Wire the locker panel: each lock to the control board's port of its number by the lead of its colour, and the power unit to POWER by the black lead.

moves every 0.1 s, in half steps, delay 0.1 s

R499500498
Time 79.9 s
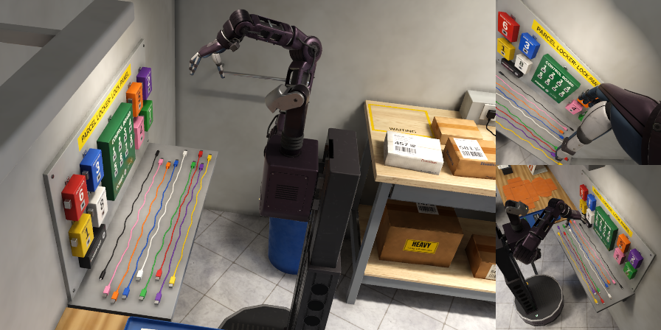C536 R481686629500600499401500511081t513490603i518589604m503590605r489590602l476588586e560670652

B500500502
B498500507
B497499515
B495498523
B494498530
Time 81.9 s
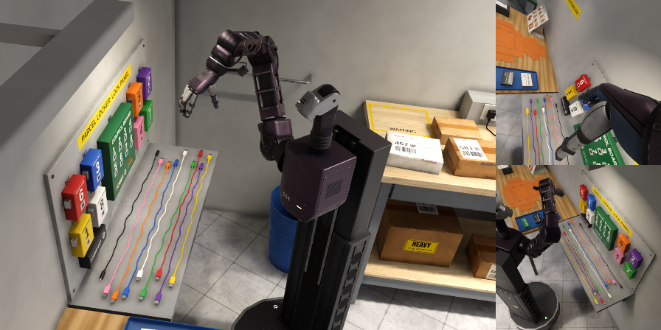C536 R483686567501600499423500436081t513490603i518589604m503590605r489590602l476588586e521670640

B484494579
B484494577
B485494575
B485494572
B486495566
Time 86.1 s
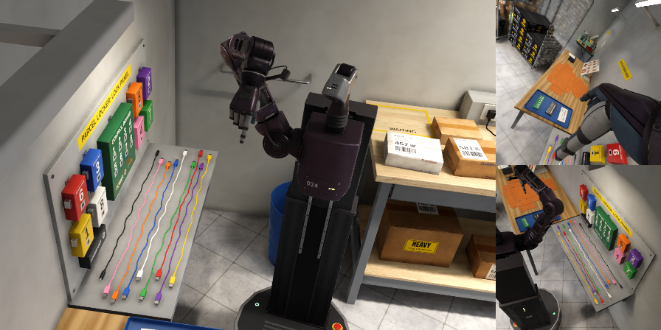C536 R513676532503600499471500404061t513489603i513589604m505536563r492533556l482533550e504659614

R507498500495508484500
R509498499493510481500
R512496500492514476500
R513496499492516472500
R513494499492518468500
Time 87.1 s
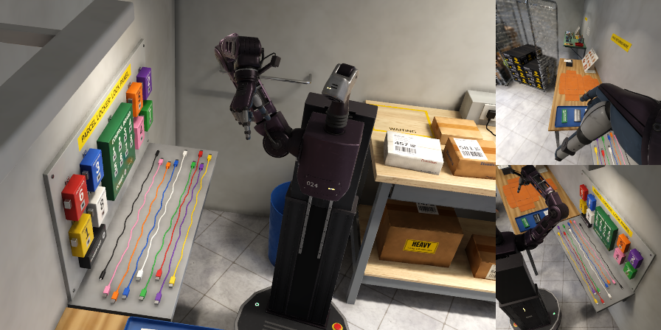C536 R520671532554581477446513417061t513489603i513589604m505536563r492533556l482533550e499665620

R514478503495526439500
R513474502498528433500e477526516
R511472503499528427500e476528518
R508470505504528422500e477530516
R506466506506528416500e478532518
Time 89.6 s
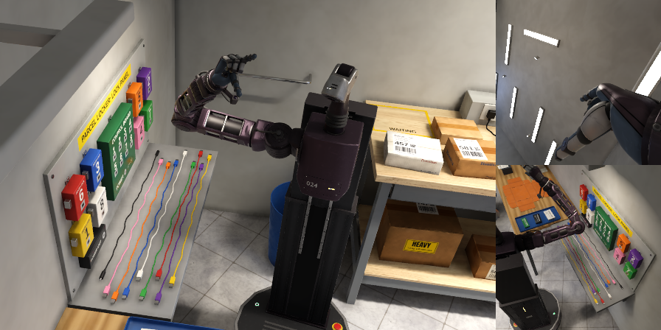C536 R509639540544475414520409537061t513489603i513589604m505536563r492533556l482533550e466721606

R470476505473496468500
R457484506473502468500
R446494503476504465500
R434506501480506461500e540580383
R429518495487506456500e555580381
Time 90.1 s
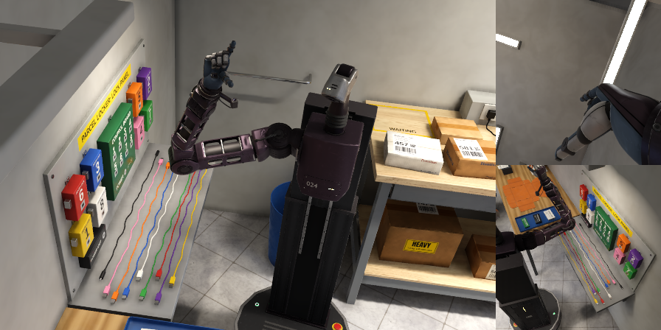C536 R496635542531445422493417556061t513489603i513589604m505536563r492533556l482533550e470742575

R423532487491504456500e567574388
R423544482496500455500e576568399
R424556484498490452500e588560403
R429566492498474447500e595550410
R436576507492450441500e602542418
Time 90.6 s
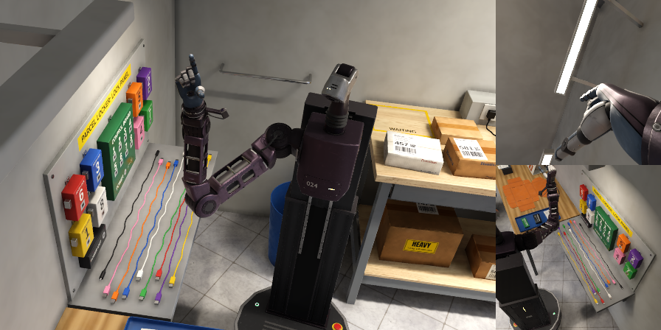C536 R475647538510434425456430556061t513489603i513589604m505536563r492533556l482533550e490758549

R444584528481426439500e604530426
R454594543467406436500e606516432
R462602552458398437500e603506438
R468608551456408440500e594498451
R469610545460430447500e578492463
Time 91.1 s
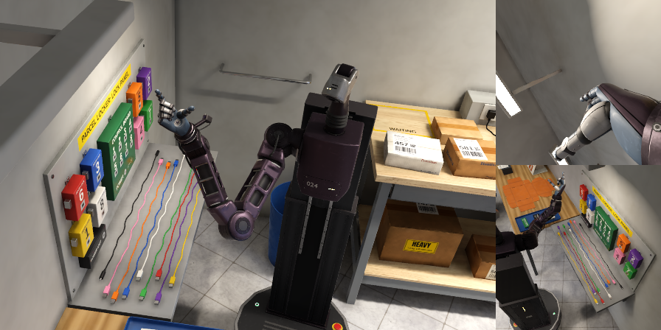C536 R463672549515410459402480507061t513489603i513589604m505536563r492533556l482533550e517763532

R468612539471458454500e563490473
R466612536485484460500e547488480
R465612534499504465500e531488485
R466610533513518468500e517488489
R471610532523528472500e511488491
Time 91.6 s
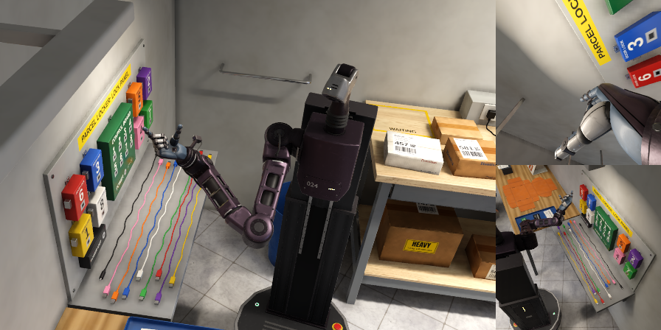C536 R453702559486406470401516495061t513489603i513589604m505536563r492533556l482533550e528760527

R476610529528530473500e507488493
R483610525530528472500e506488494
R492606521529524475500e505488492
R499602517529520475500e505490492
R506598513527518476500e506490494
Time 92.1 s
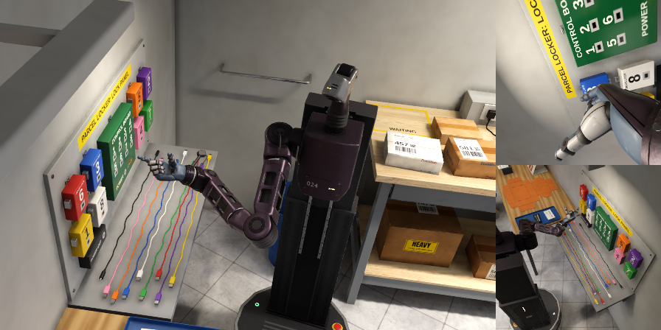C536 R447731564457422454410535524061t513489603i513589604m505536563r492533556l482533550e530758526

R512592509527514476500e506490494
R518586506524510478500e506492494
R521580503523508481500e504492495
R522572501522506482500e505492497
R523566500520504483500e505494497
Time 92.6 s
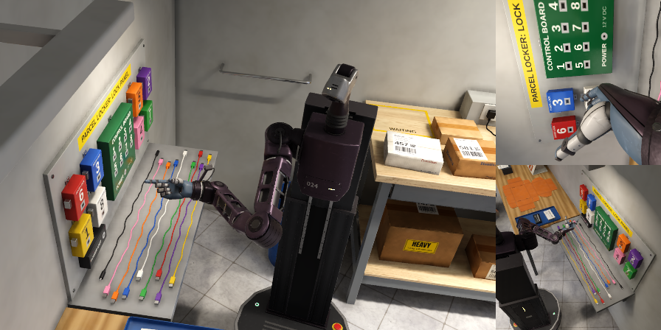C536 R451754565440444444420544541061t513489603i513589604m505536563r492533556l482533550e532756524

R524558497518502484500e505494497
R524552497515502486500e504494495
R523542495513500487500e502494496
R521536496510500489500e503496498
R520530497509500492500e503496498
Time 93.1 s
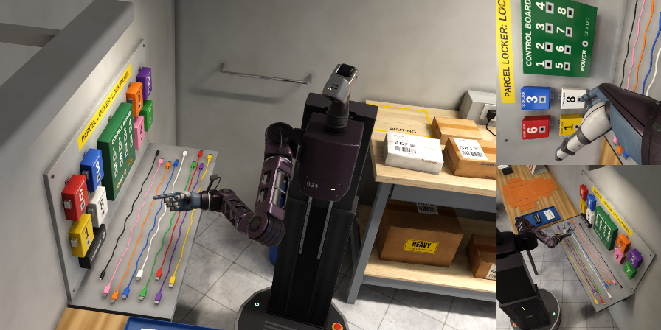C536 R456767564433459438427548548061t513489603i513589604m505536563r492533556l482533550e533754523

R517524497508500495500e502496499
R512518497507500496500e500498500
R509510499502500496500
hold
R503500501
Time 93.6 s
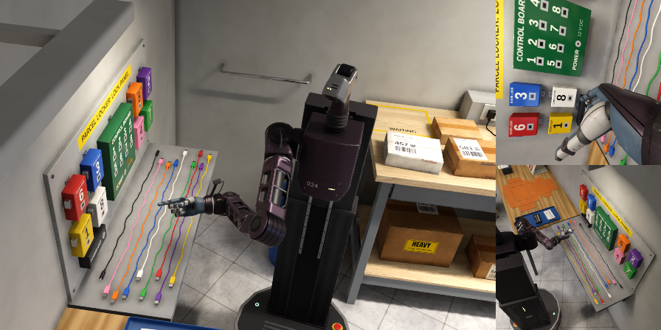C536 R459772564431465437428548550061t513489603i513589604m505536563r492533556l482533550e534754523

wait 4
R503498501
R506498501
hold
hold
hold
R492500505503498498500t500504501i500496501
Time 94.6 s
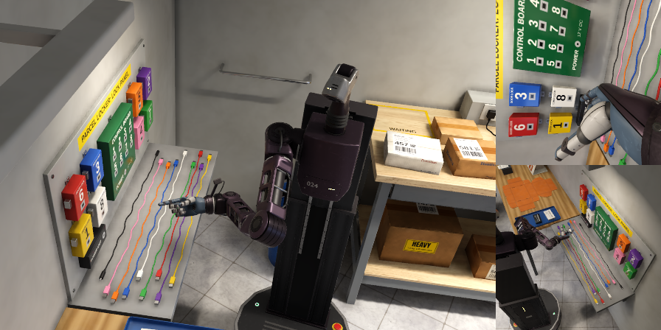C536 R459772564431465437428548550061t513489603i513589604m505536563r492533556l482533550e534754523

R478500514507496496500t500512501i500489501
R456502525512494493500t500512501i500485501e461534524
R438504534515490490500t500512500i500487500e452552537
R427506538520488487500t500511500i500488500e449564551
R423508536525488484500t500512500i500488500e449564558
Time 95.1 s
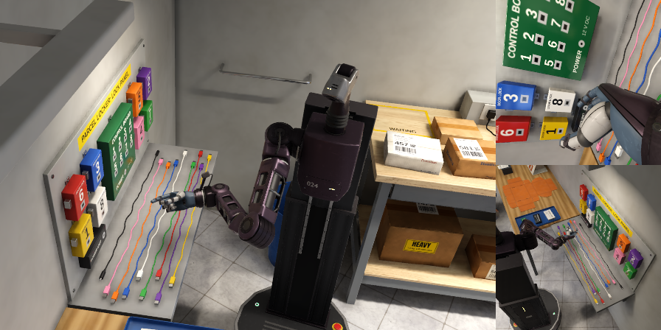C536 R446773570434477428428548551035t513506605i513570605m505536563r492533556l482533550e524764531

R435512524528490485500t500512500i500488500
R449514506531490485500t500510500i500495500
R469518484533492484500t500509500i500495500
R481520469535494485500t500503499i500493499m500500499r500500499
R489522460535494485500t501520494i503475492m500500498r500500498l500500498
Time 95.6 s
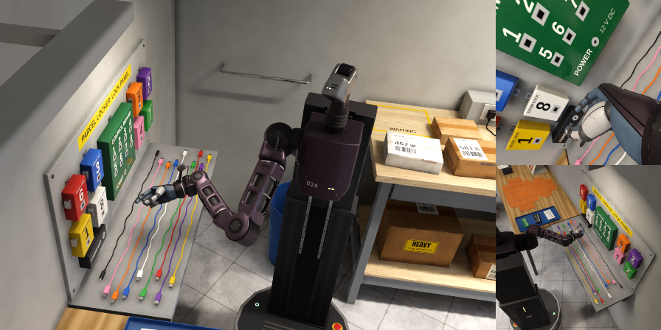C536 R434779569439508421430542558014t513521604i513558605m505536563r492533556l482533550e518770537

R492522458534492486500t500509498i501491498m500500499r500500499l501500500
R492522458534492486500t502524491i503481492m500500498r500501498l500500499
R491522459535494485500t499491503i498513504m500500501r500500501l500500501e509470476
R492522458535494485500i498514504r500500501e502454468
R493524455535492485500e498448466
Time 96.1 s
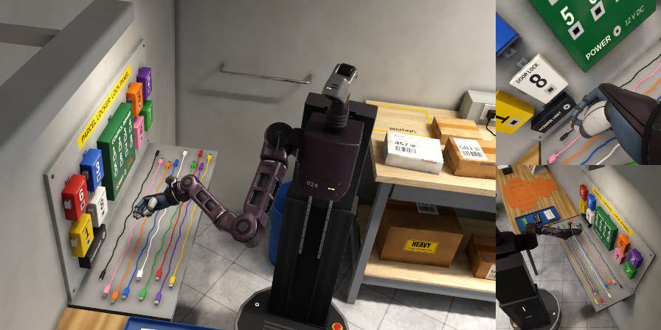C536 R431786558447540425431532565004t513528603i514552604m505536562r492533555l482533550e521764532

R491522456535492485500i498505501e498450471
R490522457535494485500e497446473
R490524457535494488500e497446476
R487526456533492489500e493446478
R476530458534492493500e484454486
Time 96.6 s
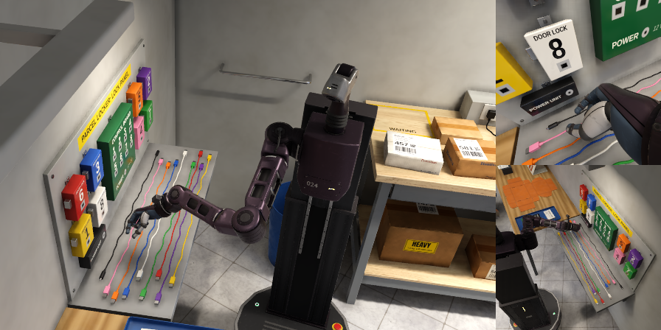C536 R428794547459567438430519568011t512522605i513557605m505536562r492534555l482533550e520750525

R466538460531492500500e477472498
R456546466526492505500e474504511
R451552471522494510500e473530521
R460556480516494511500e476542526
R471552487508496509500e481542526
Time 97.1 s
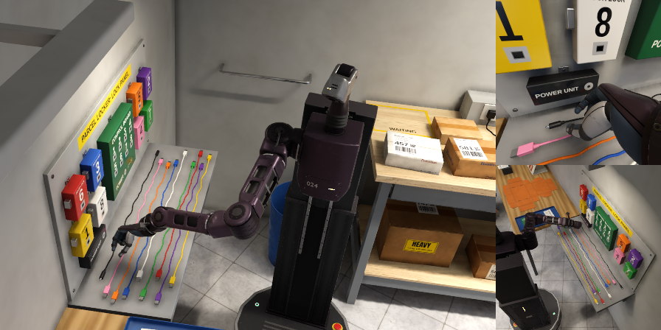C536 R417807539459578452425501566012t512522605i513557605m505536562r492534555l482533550e514752528

R485540495503498505500e488534522
R497528499
R501514502
R501506502
R503500501
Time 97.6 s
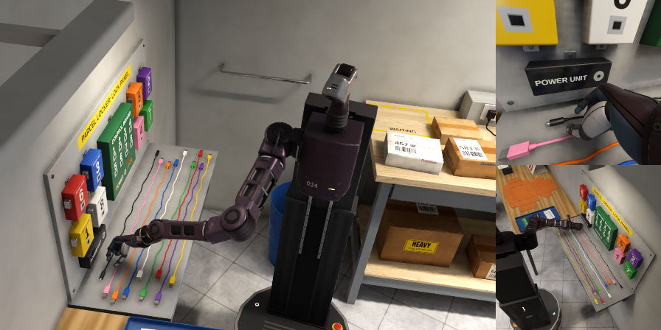C536 R415814538458578453424498565012t512522605i513557605m505536562r492534555l482533550e513757531

hold
R503498501
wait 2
R497504495
R490508487499500503500
R483514480498500504500
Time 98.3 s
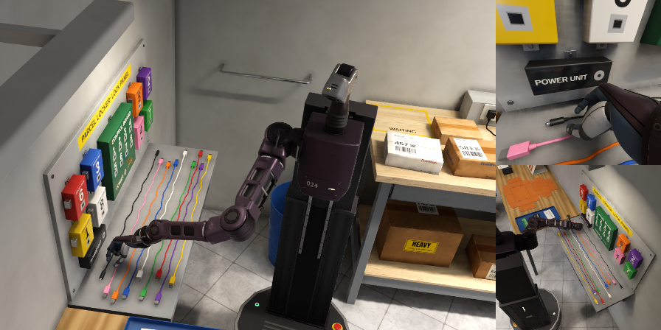C536 R414814537458577453424498565012t512522605i513557605m505536562r492534555l482533550e512757531

R479520478498500504500
R483522480498500504500
R488522484
R494518490498498501500
R497510495
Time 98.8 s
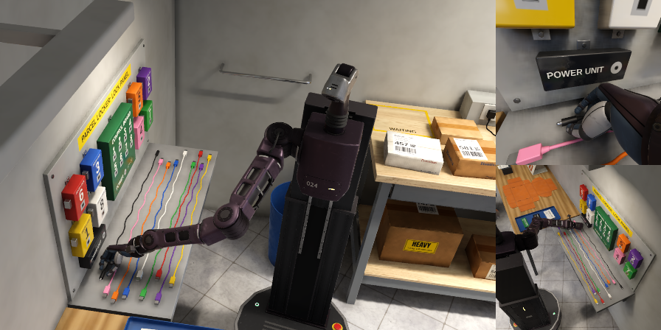C536 R410820532456576452424497565012t512522605i513557605m505536562r492534555l482533550e507759535

R499504498
hold
hold
Rt499505500i500494500
hold
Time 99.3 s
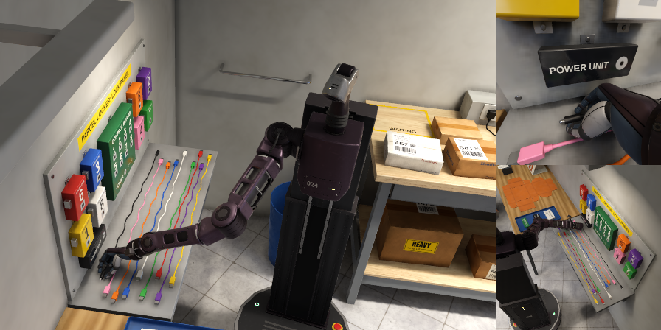C536 R409821532456575451424498565010t513523605i513556606m505536562r492534555l482533550e506759536

Rt499505500i500494500
Ri501495500
Rt499506498i501493498
Rt500513496i502488495m500500498r500500498l501500498
Rt501517493i503485493m500500497
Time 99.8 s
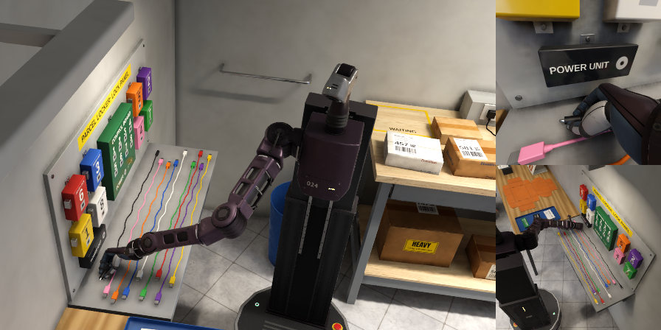C536 R409821531456575451424498565003t514527605i513549605m505536562r492534555l482533550e506759536

Rt500516494r500500497
Rt500514495i502489496m500500497l500500498
Rt499508498i500493498r500500498
Rt499506499i499495499m500500497r500500498l500500498
Ri500494498r500500498l501501498
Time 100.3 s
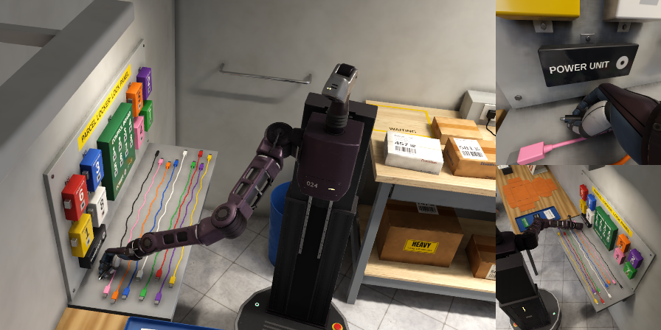C536 R409821532456575451424498565003t514528604i513550605m505536557r492533551l482533546e506759536

Rm500500497r500500498
Rr500501498l500501498
R503498501
R507492500
R513484499
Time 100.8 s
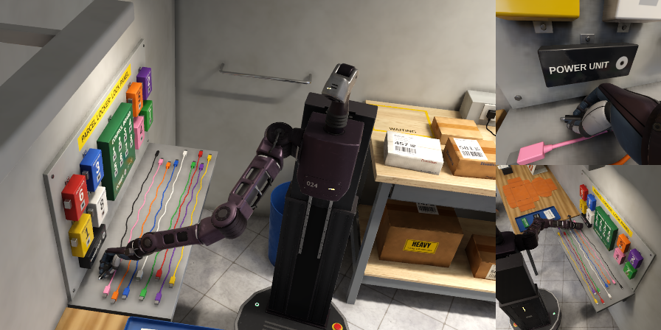C536 R409821532456575451424498565003t514528605i513550605m505536555r492534549l482534544e507759535

R522470498m500501500r500501499
R531456500
R543442504500498496500t501507497
R549432510498494489500
R552424519494490483500t501509497i501492498m500500499
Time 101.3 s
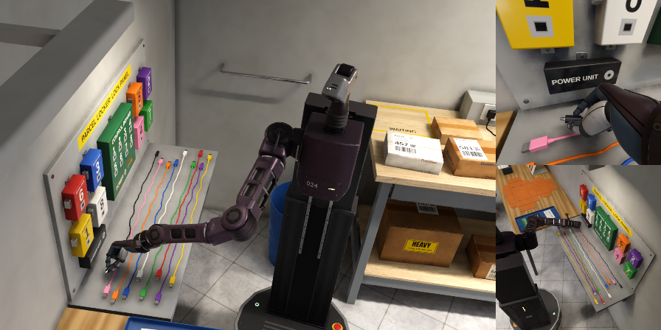C536 R418809532459576450422500563003t514528604i513550605m505537554r492535548l482534544e516753528

R554418530492486476500t501510497i502490497r499501499
R557412538492482472500t501511496i502489496l500501499
R559410541493480469500t501513496i502487495
R560410543492480468500t501514495i502486494m500501499e470410493
R560410543493480466500t501515495e459390502
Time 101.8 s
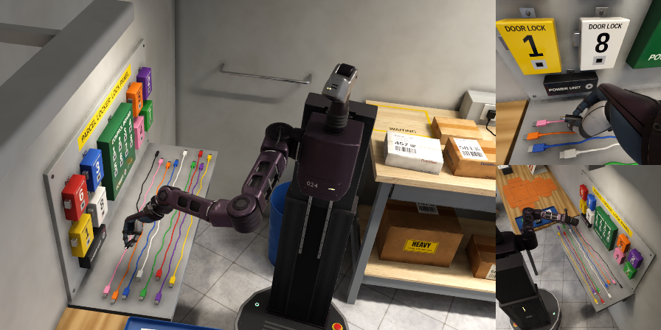C536 R433787541486579440417523550002t514528604i513549605m505538553r491536547l482535543e515735522

R554416542494484468500
R548420543497490473500e462352526
R539426547504502481500e479356527
R532432548510512486500e501398521
R522438550517522494500e522456501
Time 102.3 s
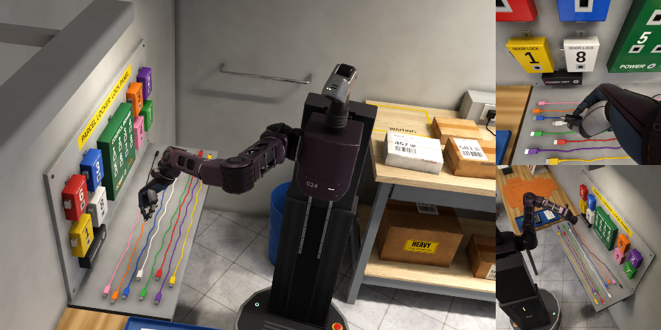C536 R444767552504580440422539548002t514529604i513549605m505538553r491536547l482535543e510704526

R515444550522528501500e527478495
R510446550524532504500
R508448551525532503500e526506489
R508448551524532501500e518524487
R507448550524532504500e511546484
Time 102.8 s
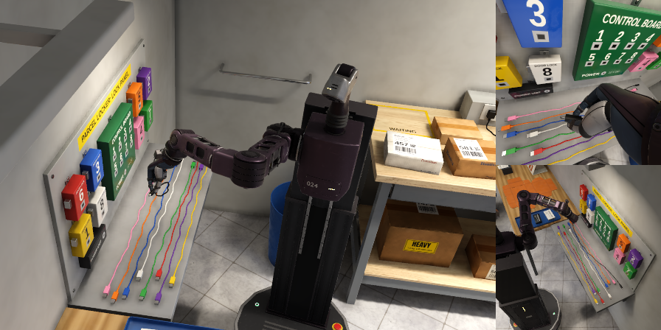C536 R446754566489590459438526574002t514529604i513549605m505538553r491536547l482535543e517703524

R508448547524534504500e502562485
R509450549525534503500e495552492
R509448549525534503500e490532499
R509448549524532504500e488524500
R509450549524532504500e486512504
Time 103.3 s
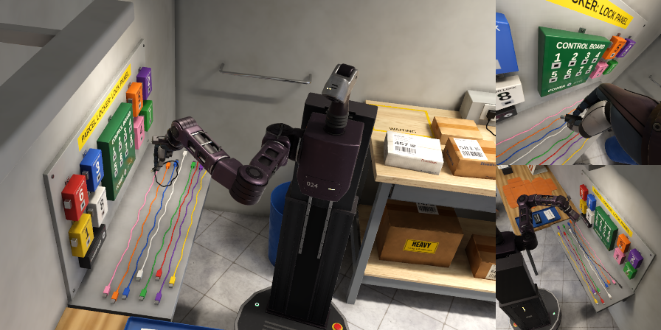C536 R447741579477596484462506592002t514529604i513549605m505538553r491536547l482535543e517714522

R509450549524532504500e483508506
R507450550523532502500e476510508
R507450550523532502500e470518509
R506456548522532505500t500512496i502488496e467524511
R505466546520530506500t500507498i501493498e465524515
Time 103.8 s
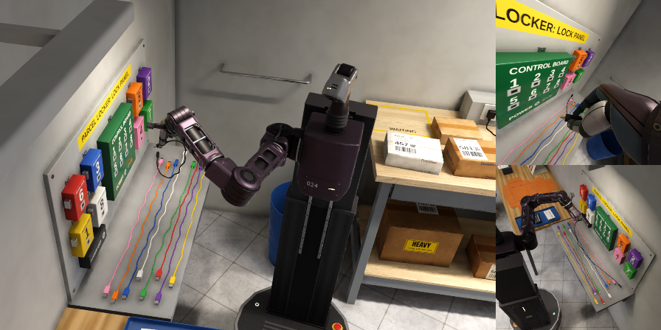C536 R449728592473596511491486599002t514529604i513549605m505538553r491536547l482535543e510717524

R500492542514524508500t500509497i501491497
R496514535509518511500t500511496i502489496
R497516521504510510500t500506498i501494498
R503508508
Rm500499501l500499501
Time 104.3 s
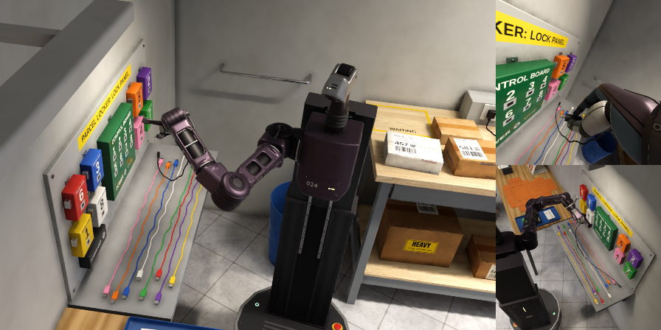C536 R448729600469593522506479598003t514528604i513550605m505538553r491536547l482535543e506723526

Rr500500501
hold
R498514504499500503500
R490550514496502512500
R485584521492502521500
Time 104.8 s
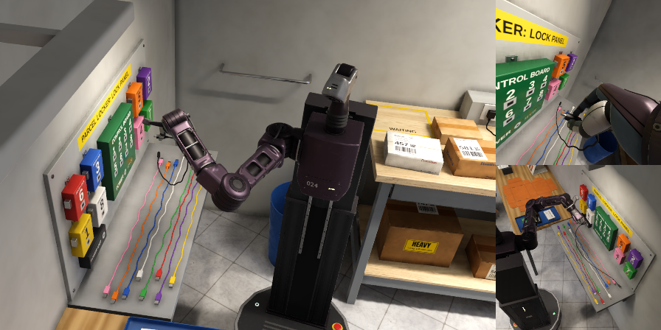C536 R447734601466592521507480598002t514529604i513550605m505537554r491536548l481534544e505726526

R482602523490500525500t500507498i501493498
R482608523490498525500t500508498i501491497e501556509
R482608523488498526500t500510497i502490496r500500499l501501499e500556512
R480606522488500526500t500512496i502488496m500501499e500560514
R478602521490500525500t500513495i502487495
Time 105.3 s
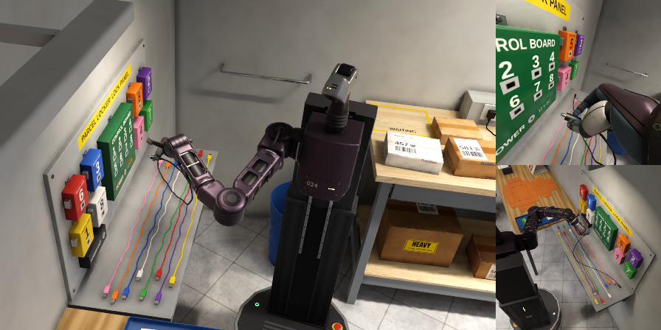C536 R440761606446583512510492599002t514529604i514549605m505538553r491536548l482535543e506742528

R475592520490500522500t500515495i502486495
R468574517492498517500
R464550513494498513500
R459526509t501514495
R462510507t500510497
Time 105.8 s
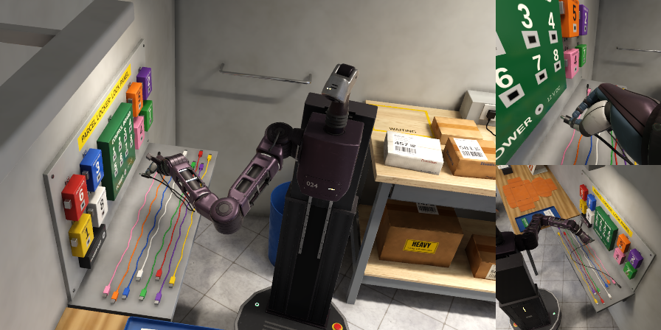C536 R430778610435576507510499600000t514535602i514543603m505538553r491536547l482535543e503753534

R469502503t501509497i502491496
R478498502t499499502i500501502m500498510r500498508l500497507
hold
Rt499501501i499499501
Rt500501500
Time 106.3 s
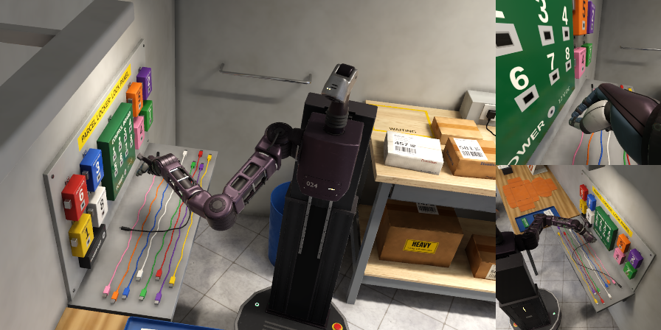C536 R425778611435576507510499600000t513534605i514545606m505536562r491534555l482532550e499752536

R502500499t500505498i500495498m500501500
R501506494503500498500t500501499i500498499
R500514486507500496500t500494500i499506500
R502528468507500493500t500489500i499512500
R500542455509500492500t500489500i499512500
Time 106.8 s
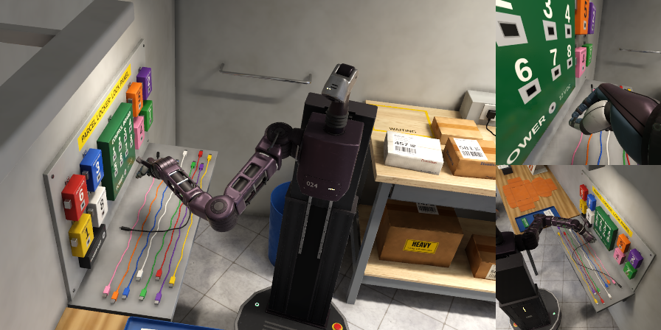C536 R425782608437577510510495599001t513529604i513549605m505537562r491534555l482532550e502754535

R502554442507502493500
R503560432
R506564430498504501500
R507566432494502506500
R508566441492500510500
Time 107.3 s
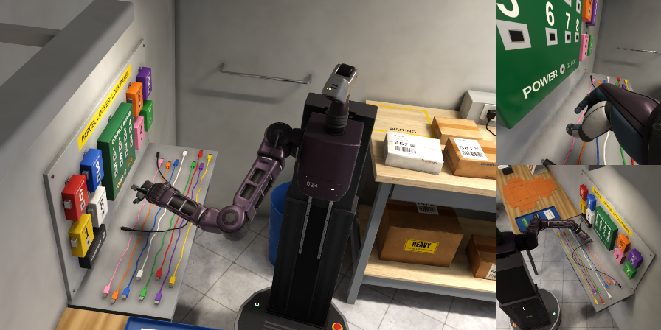C536 R426797591439578512511493599012t513522604i513557605m505537562r491534555l482532550e512762534

R510566451492498510500
R508560467494498506500
R505550478498498504500
R503536489498498501500
R502524496
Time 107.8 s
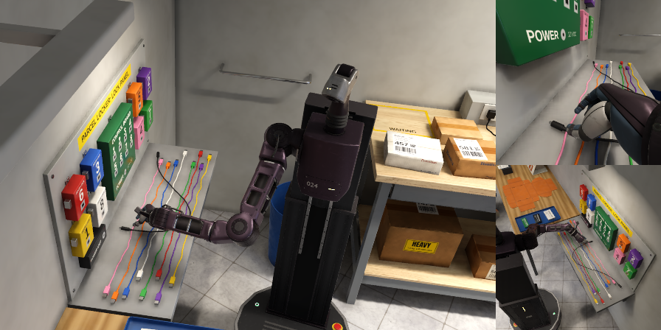C536 R427812582435575509510497599012t513522604i513557605m505537562r491534555l482532550e518770537

R503514501
hold
hold
hold
R494502501500502500500
R483508503499506498500
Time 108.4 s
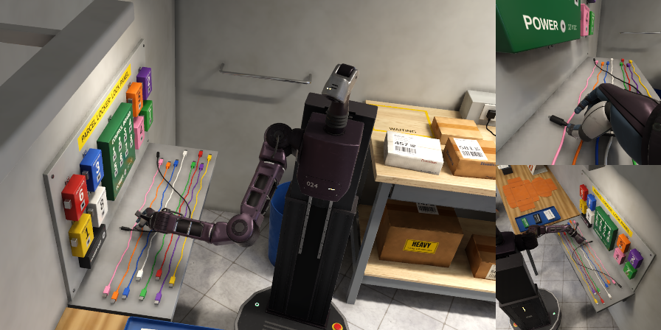C536 R427814582435576508510498599012t513522604i513557605m505537562r491534555l482532550e517771538

R472516504498510497500
R466520502500512496500
R471520502501510497500
R479518504499508498500
R488516503
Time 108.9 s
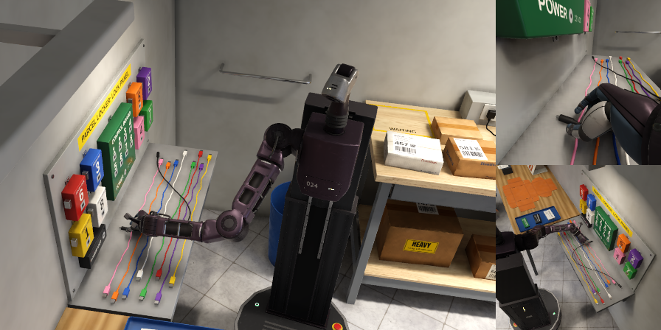C536 R419819583438577514519498598012t513522604i513557605m505537562r491534555l482532550e507772545

R495512503
hold
hold
hold
Rt500504500i500495500
hold
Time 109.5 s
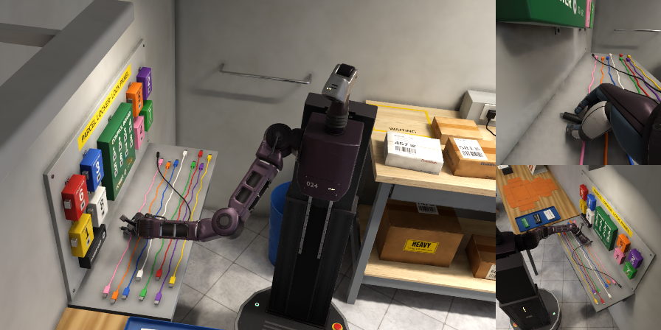C536 R418821584439578514520498598012t513522604i513556605m505537562r491534555l482532550e506772546

Rt500504500i500495500
Rt500503500i501495500
Rt500503500i501495500
Rt500503500i501495500
Rt500502500i500497499
